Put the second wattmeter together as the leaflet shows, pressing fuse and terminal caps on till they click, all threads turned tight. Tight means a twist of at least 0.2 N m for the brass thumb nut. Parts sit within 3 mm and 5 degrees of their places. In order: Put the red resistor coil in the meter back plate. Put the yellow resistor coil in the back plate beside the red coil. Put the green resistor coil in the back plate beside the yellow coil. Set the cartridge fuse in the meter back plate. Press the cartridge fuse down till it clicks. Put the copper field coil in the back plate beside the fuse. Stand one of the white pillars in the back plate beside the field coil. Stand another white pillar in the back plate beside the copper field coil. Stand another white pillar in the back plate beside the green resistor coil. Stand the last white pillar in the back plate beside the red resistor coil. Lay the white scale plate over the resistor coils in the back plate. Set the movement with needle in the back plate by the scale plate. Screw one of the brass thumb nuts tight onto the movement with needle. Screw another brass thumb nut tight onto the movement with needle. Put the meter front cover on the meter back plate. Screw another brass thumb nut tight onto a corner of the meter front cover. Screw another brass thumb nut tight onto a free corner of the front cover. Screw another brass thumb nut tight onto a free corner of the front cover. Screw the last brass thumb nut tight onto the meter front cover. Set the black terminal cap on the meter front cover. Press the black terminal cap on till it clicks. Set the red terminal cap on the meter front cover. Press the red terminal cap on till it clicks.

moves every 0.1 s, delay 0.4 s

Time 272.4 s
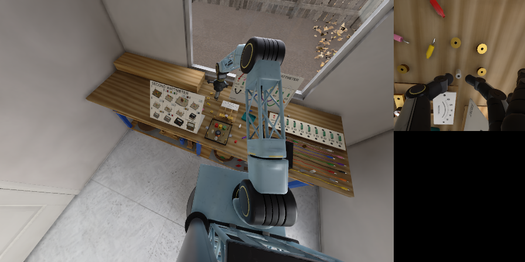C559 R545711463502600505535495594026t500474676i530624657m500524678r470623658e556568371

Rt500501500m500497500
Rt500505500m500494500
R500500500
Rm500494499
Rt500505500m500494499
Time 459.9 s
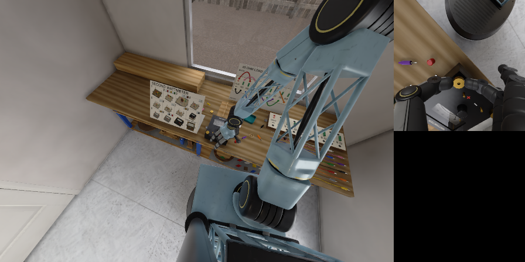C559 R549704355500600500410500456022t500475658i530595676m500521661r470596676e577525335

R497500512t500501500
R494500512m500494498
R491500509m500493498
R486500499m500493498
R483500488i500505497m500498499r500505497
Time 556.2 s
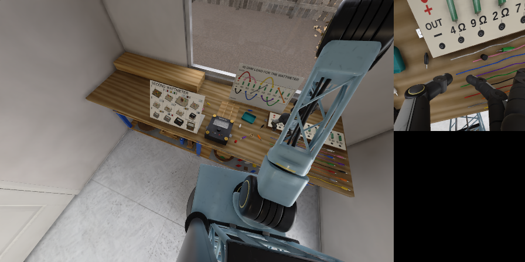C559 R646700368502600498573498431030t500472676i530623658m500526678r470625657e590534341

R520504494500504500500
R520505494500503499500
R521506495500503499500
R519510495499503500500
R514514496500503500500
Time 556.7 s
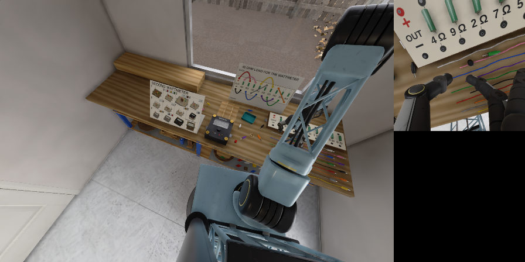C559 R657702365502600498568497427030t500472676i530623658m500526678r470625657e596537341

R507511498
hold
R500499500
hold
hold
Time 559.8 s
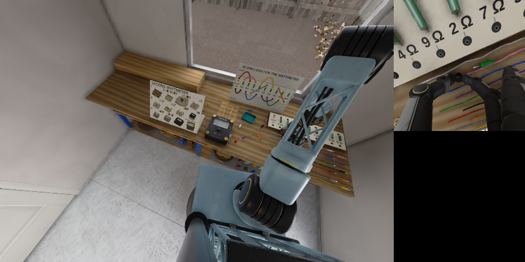C559 R665715363502600497564496423013t500480676i530604673m500516678r470610668e606548345

R462478501500485500500
R452484502500482500500
R449490502500480500500
R450493501500480500500
R450494502500480501500
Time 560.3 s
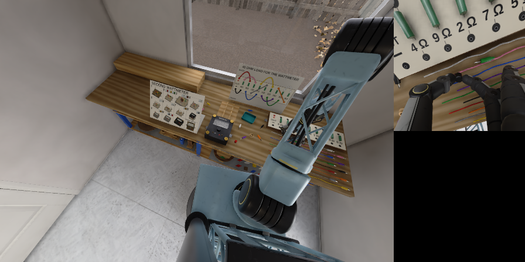C559 R657706363503600498573496432013t500480676i530605672m500516678r470600674e598539341

R450493502499480501500e480484491
R450494502499480501500
R450494501500480500500
R450493501500480500500
R449493502500481501500
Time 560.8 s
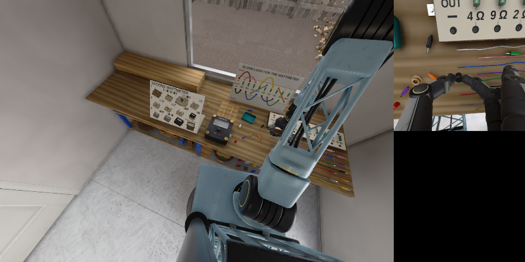C559 R633702365504600499591496459013t500480676i530605672m500516678r470600675e586529336

R450494502500481501500
R451494501499480501500
R450493502499480500500
R450493502500480500500
R450494502500481501500
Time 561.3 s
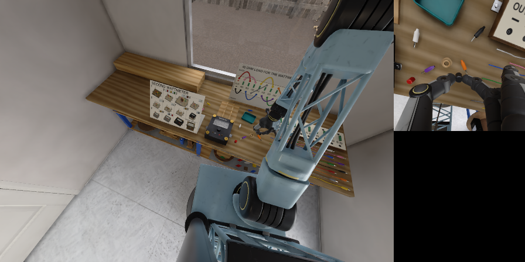C559 R607698366504600500600496494013t500480676i530605672m500516678r470600675e574522333

R450494501500481501500
R450494502500480501500
R450493501500480500500
R451493501500480500500
R450494502500480501500
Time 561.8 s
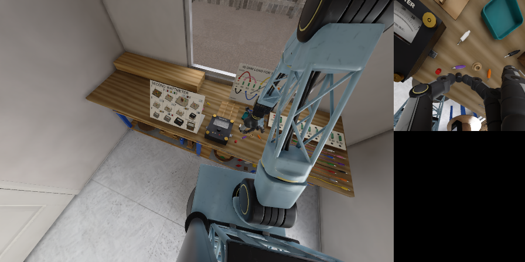C559 R581695367504600501596496529013t500480676i530605672m500516678r470600675e559518330

R450494502500480501500
R450494502500481501500
R450493502500481500500
R452495501500481500500
R457497501500482501500
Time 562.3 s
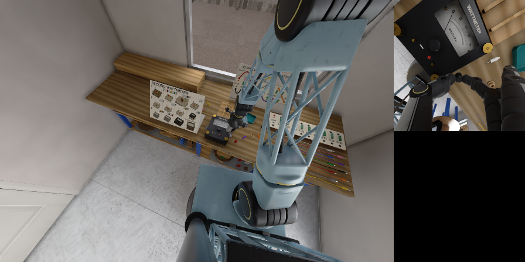C559 R555692368503600502579496562013t500480676i530605672m500516678r470600675e545515325

R468504501499487501500
R480509501499492501500
R491508500
hold
hold
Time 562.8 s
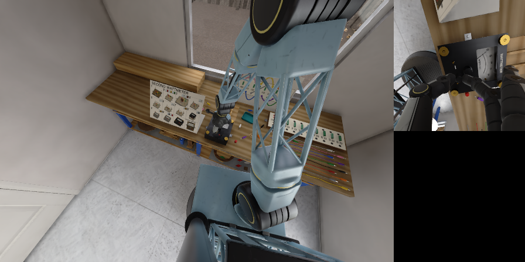C559 R531689369502600503554496584013t500480676i530605672m500516678r470600675e534515323

hold
hold
R500500500
hold
R500502501
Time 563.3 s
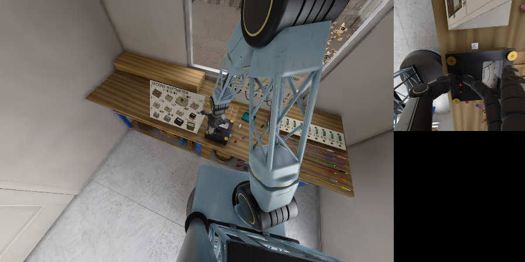C559 R527692369502600503550497586013t500480676i530605672m500516678r470600675e533516325

R500503501501500499500
R500504501
R500504500
R501504500
R501504500
R500504500
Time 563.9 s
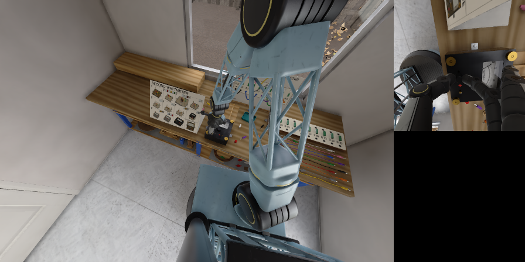C559 R527693370502600503550496586013t500480676i530605672m500516678r470600675e532517325

R500504500501500500500
R500505500
R500505500
R500505500
R500504500
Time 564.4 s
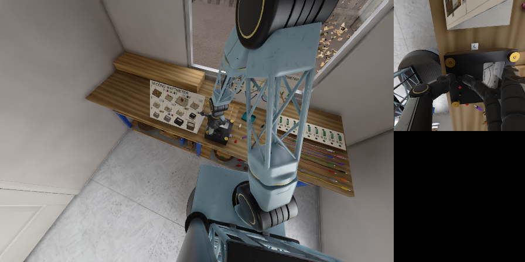C559 R528695370502600504550496586013t500480676i530605672m500516678r470600675e531518327

R500504500
R500505500
R500505500
R500505500
R500499500
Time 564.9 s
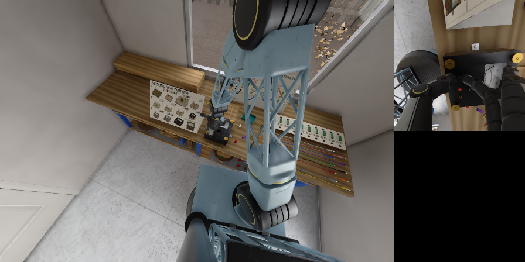C559 R527698370502600504550495586013t500480676i530605672m500516678r470600675e530520329

hold
hold
hold
hold
hold
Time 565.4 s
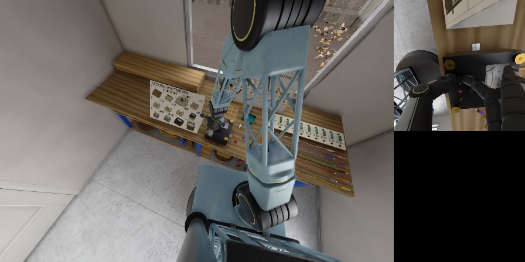C559 R527698370502600504550495586012t500480675i530605672m500516677r470600675e530520330

Rt500504499i500501499m500492498
R501499501t500499500i500501500m500499500
Ri500501500m500501500
R500499500
R500498500t500500499m500501499
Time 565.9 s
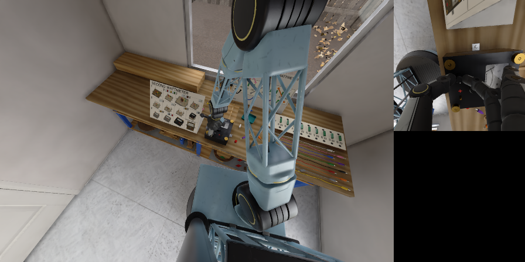C559 R527698370502600504550495586012t500480675i530605672m500516677r470600675e530520330

R500497500t500499500i500501499m500502500r500502499
R500495500499500500500t500497500m500504500
R500492500498500501500t500497500m500503500
R500489501497500502500t500498500i500508495m500503500r500506496
R501489501497500502500i500511493r500513491
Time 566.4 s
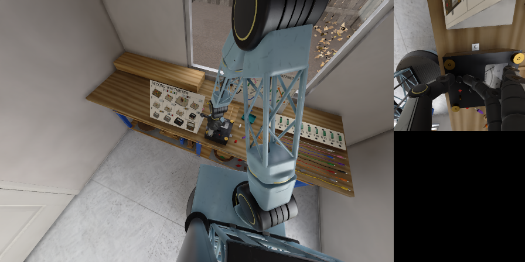C559 R527698370502600504550495586017t500478675i530604673m500518678r470600675e531519329

Ri500516488r500517488
Ri500510492m500501500r500516489
R500500500r500511492
Ri500507495r500506495
Ri500514488r500503497
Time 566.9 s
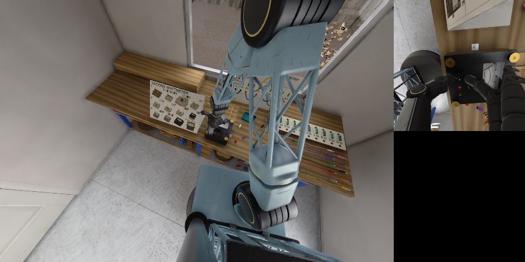C559 R527693370500600501550499586023t500476675i530609669m500522678r470609669e535517327

Ri500513489
Ri500509492r500504496
Rr500503497
Rt500501500i500503497m500499500r500504496
Rt500504500m500496500
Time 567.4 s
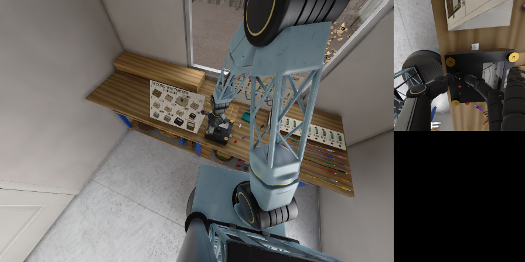C559 R527693370500600501550499586024t500476675i530619662m500522678r470621660e535517327

hold
Rt500504500i500503497m500496500
Rt500504500m500496500
Rt500504500m500496500
Rt500504500m500496500
Rt500504500m500496500
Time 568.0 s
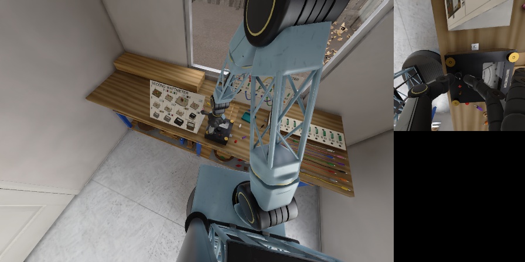C559 R527693370500600501550499586017t500479675i530621660m500519678r470620661e535517327

Rt500504500m500496500
Rt500504500m500496500
Rt500504500m500496500
R500501500t500504500m500496500
R500506500t500504500m500496500
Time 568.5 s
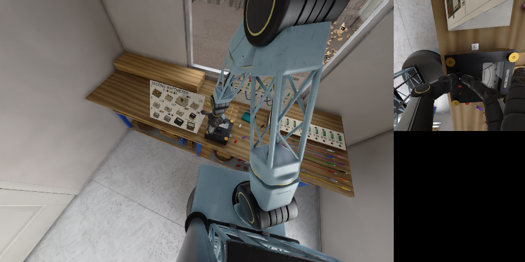C559 R527693370500600501550499586006t500484675i530621660m500513678r470620661e535517327

R500511500t500502500m500496499
R500511500t500511495i500501499m500482491r500502498
R500510501t500516492i500498501m500474486r500499501
R500510501t500517492i500497503m500473485r500497502
Ri500497502m500472485r500497502
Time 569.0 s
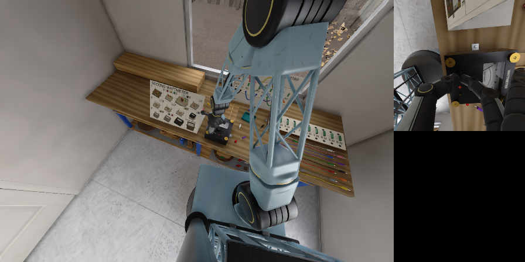C559 R527695370500600500550500586000t500489675i530621660m500509678r470620661e535518329

Rt500517492i500499501m500471484r500497502
R500511500t500518492i500498501m500470484r500494504
Ri500495503m500469483r500493505
Rt500519491i500496502m500468482r500493505
Rt500520490i500494504m500467481r500494504
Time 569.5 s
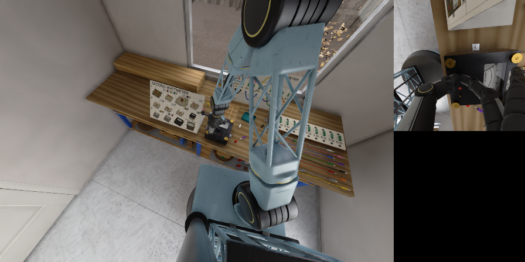C559 R527695371500600500550500586000t500490674i530615665m500509678r470616664e535519330

Ri500493504m500466480
Rt500521489i500492505m500465479
Rt500522489m500464478r500498501
Ri500495502m500463478r500497501
Rt500523488i500496502m500462477r500497502
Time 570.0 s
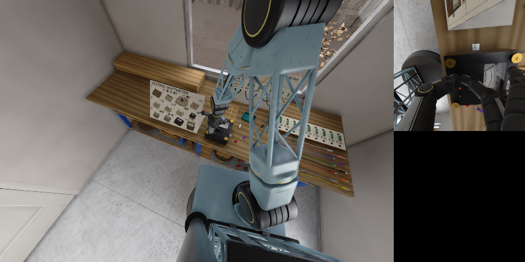C559 R527695371500600500550500586000t500490674i530608669m500509678r470607671e535519330

R500500501t500524488i500497502m500462476r500496502
R500496501499500500500t500520490i500496502m500466480r500494503
R500493500t500518491m500470483r500496502
R500493500t500511494i500504497m500480488r500505497
Rt500496499i500517490m500499497r500516490
Rt500485501i500522486m500514500r500521486
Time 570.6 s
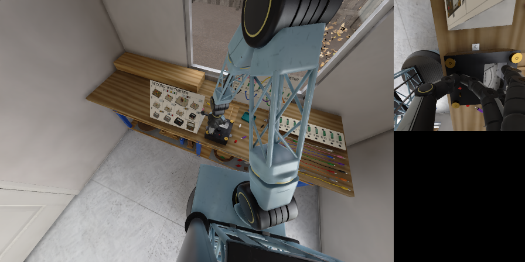C560 R528695370500600500550500586000t500490675i530599674m500508678r470601674e535518328

Rt500485501i500520486m500515501
Rt500488502i500513490m500513502r500512491
R500500500
hold
R500501500
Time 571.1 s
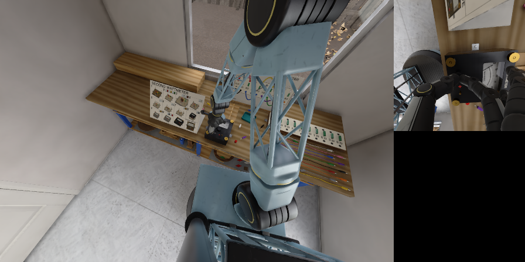C559 R527693370500600500550500586007t500483675i530615665m500513676r470616664e536517327

R500506500501500499500m500501500
R500511500502500499500
R499513500502500499500
R500512499502500499500
R500508499
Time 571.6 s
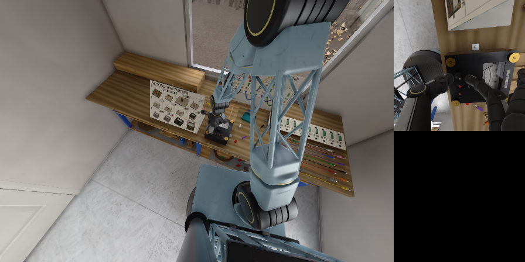C559 R527693370500600500550500586024t500475676i530624657m500523678r470625657e535518328

hold
hold
Rt500502500m500498500
Rt500505500m500495500
hold
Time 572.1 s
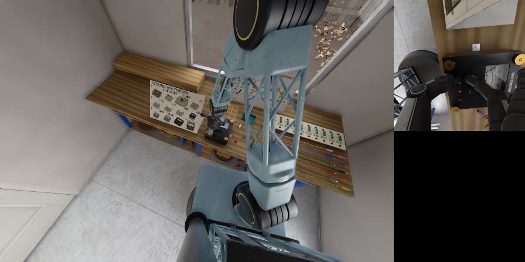C559 R527699370502600502550497586025t500475676i530624657m500523678r470625657e532521331

Rt500502500m500495500
Rt500500499m500495500
Rm500495500
Rm500495500
Rt500501500m500499500
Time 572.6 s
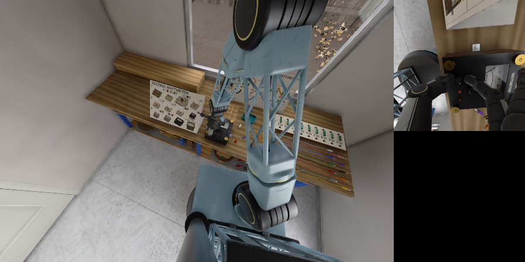C559 R527699370502600503550497586018t500478676i530624657m500519678r470625657e532521331

Rt500506498i500498502m500494497r500499501
Rt500509497i500493506m500489495r500495505
Rt500511497m500486494r500492507
Rt500510497i500492506r500492507
R501499500i500492506r500492506
Ri500492506r500491506
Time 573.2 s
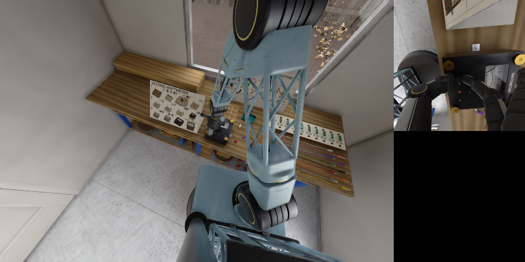C559 R527699370502600503550497586014t500478676i530622659m500514678r470623658e532521331

Ri500492505r500493505
R500499500i500492505r500492505
Ri500492505r500492505
Ri500492505r500494503
Ri500492504r500495503
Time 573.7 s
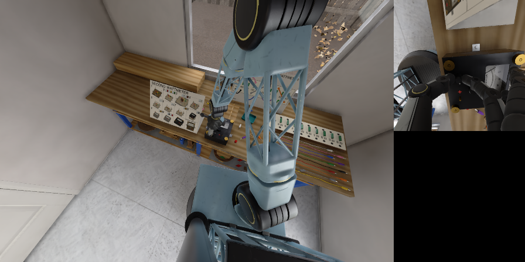C559 R527699370502600503550497586013t500478676i530609669m500514678r470610669e532521331

Ri500495502r500496502
Ri500497501r500496502
Ri500496501
R501498500
Rr500497501
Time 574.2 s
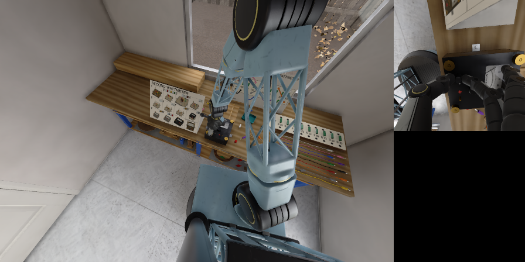C559 R527699370502600503550497586013t500478676i530598675m500514678r470600674e532521331

hold
R500498500
Rr500498501
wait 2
Rt500505498m500493497
R501497500t500501500m500499500r500501499
Rt500499500m500501500
R500496500
R500494500t500499499m500501499r500501500
R500490500i500502499m500502500r500502499
